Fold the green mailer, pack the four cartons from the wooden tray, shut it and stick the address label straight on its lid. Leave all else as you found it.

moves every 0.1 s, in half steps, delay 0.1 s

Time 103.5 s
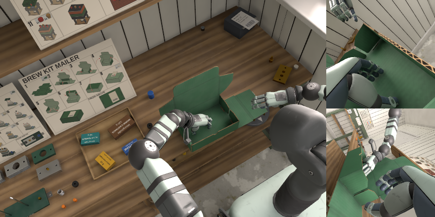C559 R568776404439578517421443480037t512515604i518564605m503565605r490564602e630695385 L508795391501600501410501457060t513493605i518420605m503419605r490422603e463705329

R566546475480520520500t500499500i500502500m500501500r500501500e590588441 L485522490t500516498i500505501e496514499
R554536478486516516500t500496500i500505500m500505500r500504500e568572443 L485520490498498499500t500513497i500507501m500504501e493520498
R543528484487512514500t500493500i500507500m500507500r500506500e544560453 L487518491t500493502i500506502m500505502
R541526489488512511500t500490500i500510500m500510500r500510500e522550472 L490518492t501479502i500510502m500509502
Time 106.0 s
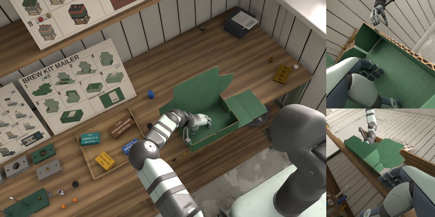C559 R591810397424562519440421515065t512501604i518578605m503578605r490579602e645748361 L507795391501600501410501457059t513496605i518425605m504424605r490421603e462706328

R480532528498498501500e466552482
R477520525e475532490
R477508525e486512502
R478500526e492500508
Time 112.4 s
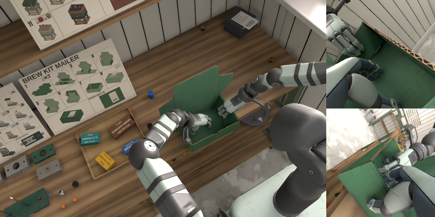C559 R537788405482597514412490454024t514522604i518557605m504559604r490557602e619704391 L507795391500600501410501457060t513497605i518423605m504425605r490421603e462705328

Rt500519494i499491498m500497499r500498500
Rt500520494i499491498
Rt500521493i499490497m500497499r500498500
Rm500498500
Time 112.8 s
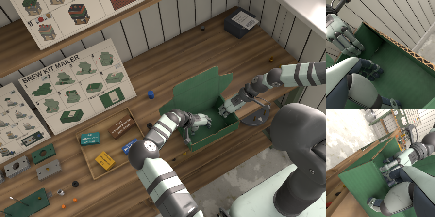C559 R537788405482597514412490454019t513524604i517554604m504556603r490555602e620704391 L507795391500600501410501457060t513497605i518423605m504425605r490421603e462705328

R493496498t501523492i500490497m500498500r500499500
R496496499501498498500t501524491i500489497m500498500
R498498501503500495500t501526490i500487496m500496499r500498500
R501498502503500495500t501526489i499485495m500495499r500497500
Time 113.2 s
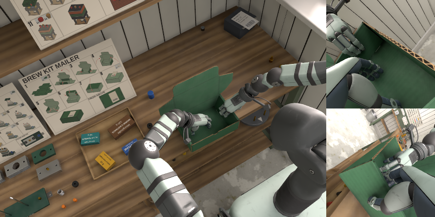C559 R537788406483598515412492454017t513526604i518555605m504555604r490554602e619703391 L507795391500600501410501457060t513497605i518423605m504425605r490421603e462705328

R502498501t501527488i499483494m500494498r500495498
R502498501497498505500t501527488i499482494m500493498r500494498
R502496501493498512500t501528487i500481493
R503494503493498514500t502529487i500481493m500492498
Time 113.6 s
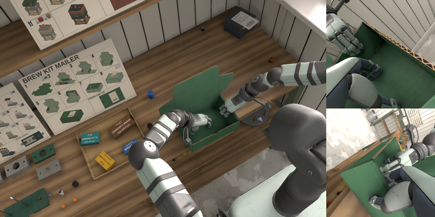C559 R538788406482597513412490453015t513527604i517555605m503555604r489553602e620703391 L507795391500600501410501457060t513496605i518423605m504424605r490421603e462705328

R503494503493496514500t502530485i499480492
R502494501493496514500
R502492501493498514500t502529486m501491496r501494498
R501490504494498516500
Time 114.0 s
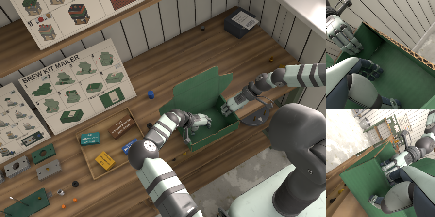C559 R538788406472596507415479452014t513529604i515555605m503555605r489554603e622706390 L507795391500600501410501457060t513496605i518423605m504424605r490421603e462705328

R501490504495498514500
hold
Rt502527487r501493497
R498490501
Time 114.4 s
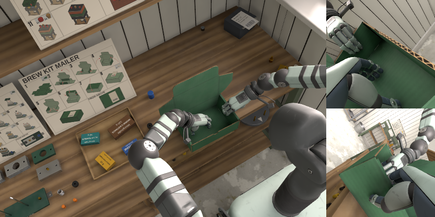C559 R539788406466594504417472452010t513530603i515553605m504553604r490553602e624709389 L507795391500600501410501457060t513496605i518423605m504424605r490421603e462705328

Rt501527486i502481492m500491496
Ri502484494r500496499
hold
hold
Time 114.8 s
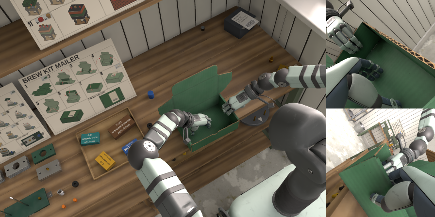C559 R539788407465594504417471452005t513532603i518549604m503550603r490551601e624709389 L507795391501600501410501457061t513497605i518423605m504425605r490421603e462705328

hold
R498500499499500496500t500523489i499487495m500494498r500496499
R498508499497500490500t499517493i499491497m500496499r500497499
R498514501495500489500t498513495i499493497m500497499
R498520501495502487500t498510497i499495498m500498499 L494514491t500494500i500504500m500501501r500506500
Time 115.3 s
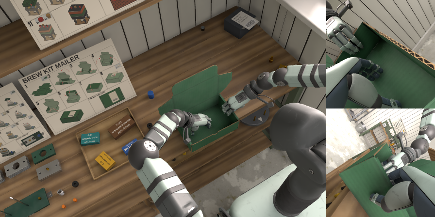C559 R539788407469595503416474452005t513532603i518549605m503550603r490550602e623708390 L507795391501600501410501456061t513498605i518423605m503425605r490421603e462705328

R498526501494502485500t498507497i500496498m500499499r500498500 L493476489503500503500t500490500i500506500m500503500
R501532502496502485500t497506498i500497499r500499500 L491430490508498506500r500508500
R501532498496502486500t499504499 L490396494512498505500t500494500
R503528495496502491500t500503500r500498499 L486400487514498505500t500496499i500503500m500503500r500506500e476434463
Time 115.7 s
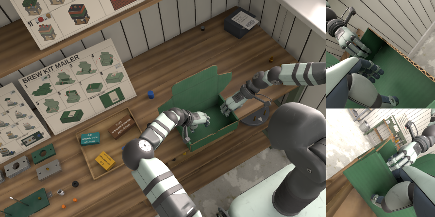C559 R538792408477597501414480453006t511532603i518550604m503551603r489551602e618707391 L505785390497600505410500456049t513489605i518428605m503427605r490428603e460699326

R505526495t501503500i500498500m500499500 L460434473514498507500t500500499r500501500e462454450
R503526495496500493500 L434472461515500509500t500498500i500506500m500506500r500503500e452476444
R503526495496500493500t502504499i500497499r500499500 L437508463512500507500t500497500i500508500m500508500r500505500e460498457
R503524495496502493500 L454536473509500504500i500505500m500510500
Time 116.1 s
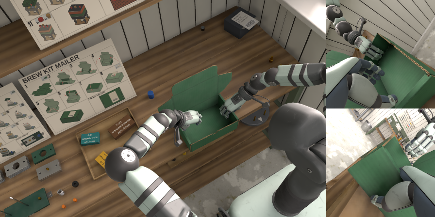C559 R538795407481598499413482454007t510531604i518550605m503550603r489550601e615709392 L495773385492598516411500455042t513487604i518432605m503432605r490432603e452688315

R505524497 L476558486t500496500i500505500m500505500r500505500
Rt502505499i499499500 L491566496t500495500i500506500m500505500r500506499
Rt503505499 L496550501t500493500i500509500m500505500r500506499
Rt503506498i499498499m500501501 L498528501t500497500i500505500r500506500
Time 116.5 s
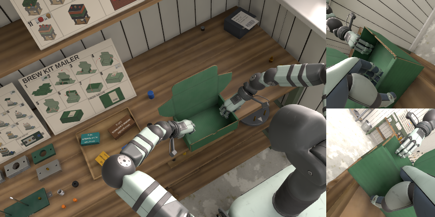C559 R538795407481598498413482455007t511530604i518549605m503550603r489550602e614709392 L491785382491598518411500455029t513482604i518440605m503440605r490439602e448694313

Ri500498499 L499516498t500497500i500506500m500505500r500505500
Rm500501501 L499514498t500497500i500505500m500505500r500504500
L498510501t500496500i500506500r500505500
Lt500496500i500506500m500505500r500505500
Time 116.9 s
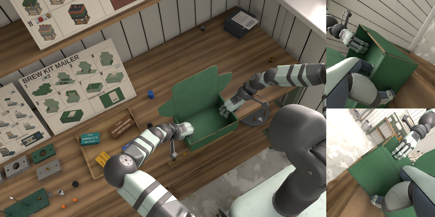C559 R538795407481598498413483454007t511531604i518549604m503551604r489550602e614709392 L491789382491598519411500455018t513478604i518447606m503446605r490445602e448697314

Lt500496500i500506500m500505500r500505500
Lt500496500i500506500m500505500r500505500
Lt499500500i500506500m500505500r500505500
Li500505500m500505500r500505500
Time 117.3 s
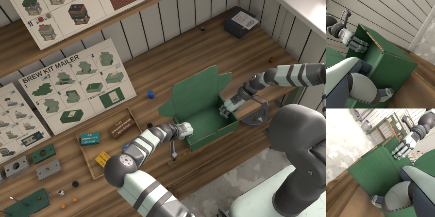C559 R538795407481598498413483454007t511531604i518549604m503551604r489550602e614709392 L490789382491598519411500455009t513474605i518454606m503452605r490451602e448697315

Lt500501500i500502499m500505500r500505500
L498500499t500497500i500504499m500500499r500505500
Lt501492498i500505498m500500499r500506500
Lt501490497i499506498r500502499
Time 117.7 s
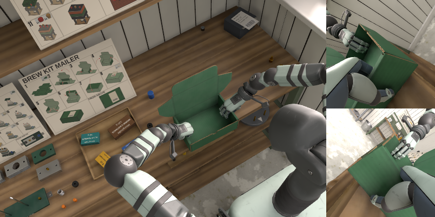C559 R538795407481598498413483454007t511531604i518549604m503551604r489550602e614709392 L491789382491598519411500455008t513475605i518456606m503455605r489456603e448697314

Li499507498m500502500r500503498
Lr501504498
R507514496t503510497i500495499m500499500 Lt501487497i499509497m500503499r501504498
R507500496t503515495i500493498m500498499r500498500 Lt501482494i499512495m500504498
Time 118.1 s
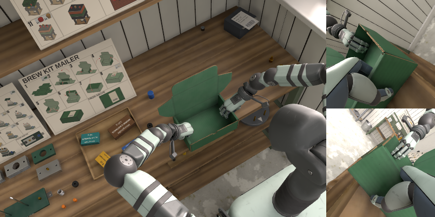C559 R538795407482598498413483454007t511531604i518549604m503551604r489550602e614709392 L491789382491598519411500455006t513474604i518456606m503455605r489456603e448697314

R502494508499500496500i499492497 L495500512r501504498
R495494528i499490497m500497499r501497499 L490500532t502481493
R491498544r501496498 L487500545m501504498
R488500551 L485500547t502481494i498512495
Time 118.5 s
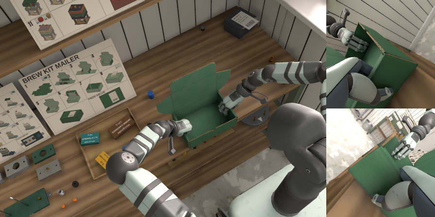C559 R537794412483599498412484454005t511532603i517550605m503551604r489551602e612708393 L489789387491598518411500455005t513473604i518457606m503456605r490456603e450698316

R488500551t503514495i500490496r500497499 L486498549
R490500550500498500500 L486500549500498500500
R491498537 L489500536
R496500516 L493500514
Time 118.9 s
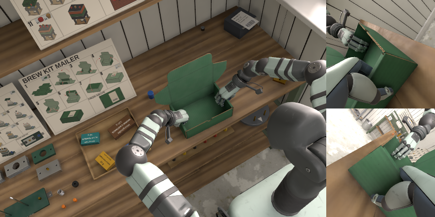C559 R534795424483599497413484453005t511533604i518550605m503551604r489550602e603711394 L486789398491598518411500455005t513473605i517456606m504456605r490456603e455701322

hold
R503498495
hold
B503499501
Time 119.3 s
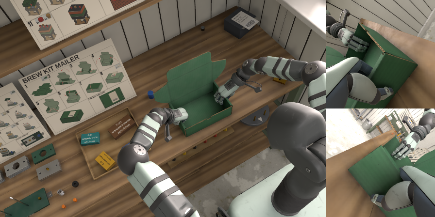C559 R534795425483599498413484453005t511533604i518550605m503551604r489550602e601712394 L486789399491598518411500454005t513473605i517456606m504455605r490456603e456702323

B512497503
B523494507
L495502505 B533492510
B538491511
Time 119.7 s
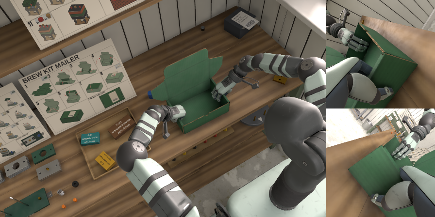C559 R530794430483599498414484452005t512533604i518550605m503551604r489550602e598712400 L483789405491598518412500453005t513473605i517456606m504455605r489455603e454702327

B538491511
B533491510
B525493507
B513497504
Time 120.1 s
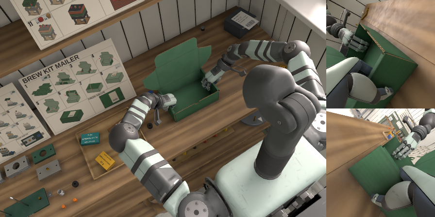C559 R520795446484599497415484450005t512533604i518550605m503551604r489550602e590712417 L474789419490598518413500450005t513473605i517456606m504455605r489456603e448701340

hold
hold
hold
hold
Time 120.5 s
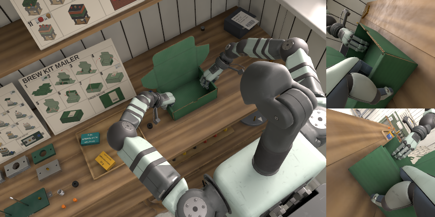C559 R519794447483599497415484449005t512533604i518550605m503551604r489550602e589712421 L473789419490598518413500450005t513473605i517456606m504455605r489455603e446701342

Lt501482494r501506497
hold
hold
hold
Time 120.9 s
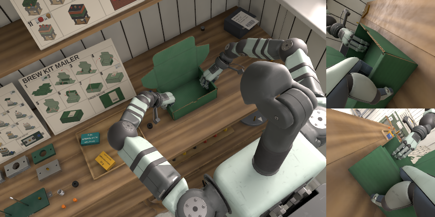C559 R519795447484599497415484449005t512533604i518550605m503551604r489550602e588712420 L473789420490598518413500450005t512473605i517456606m504455605r490456603e447702342

R501496496t501513495i499489496m501497499r501496499 L501496496
L501496498500500500500
Re496508501 Li499511496r501505497e502508499
R499496498e500512500 Le499512498
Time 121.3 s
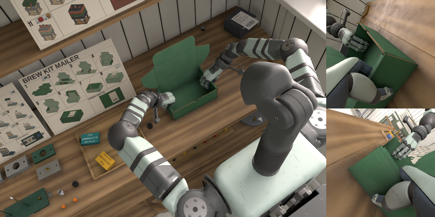C559 R519795447484599497415484449005t511533604i518550605m504550605r490550602e588712420 L473789420490598518413500450005t512473605i517457606m504455605r490456602e447701342

Re502514499 Le499512496
Re502514499 Le498514494
Re504516499 Lt502481493r500504498e500516494
Re504518499 Le500516494
